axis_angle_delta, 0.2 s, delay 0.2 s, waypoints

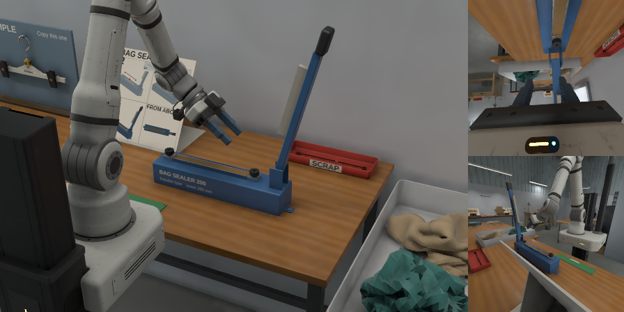R 431 -162 1011, -2 -79 -62, 100 -2 -1, 50. Base. Camera -928 -828 1803, 78 38 -49, 43 -90 -1

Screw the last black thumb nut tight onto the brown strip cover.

done
